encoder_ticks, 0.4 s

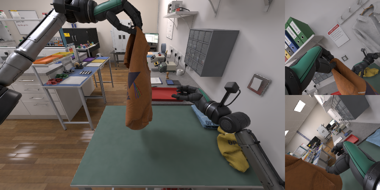R joints 8 27 -3 124 38 -40 83, 536 -153 1197, 50 86 -11, 87 -50 0, 55, tips 15 12 124, 21 82 126, 4 82 125, -12 82 122, -28 84 109. L joints 92 26 -48 59 132 -73 -49, 539 22 1430, 2 -71 -71, -1 71 -71, 0, tips 17 -46 121, 20 -60 126, 4 -57 125, -12 -53 121, -28 -55 109. Torso joints 368. Base. Head 0 30. Camera 102 0 1449, 85 0 -52, 0 -100 0
2141,2360,2018,3457,2476,1592,2998,55,15,12,124,21,82,126,4,82,125,-12,82,122,-28,84,109,3091,2340,1506,2723,3550,1213,1487,0,17,-46,121,20,-60,126,4,-57,125,-12,-53,121,-28,-55,109,368,0,0,2048,2048,2390

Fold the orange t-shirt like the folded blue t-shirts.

2141,2360,2018,3457,2476,1592,2998,55,15,11,124,21,81,125,4,81,125,-12,82,122,-28,84,109,3092,2340,1506,2723,3550,1213,1487,0,18,-61,114,21,-45,120,5,-52,122,-12,-53,121,-28,-55,109,368,0,0,2048,2048,2391
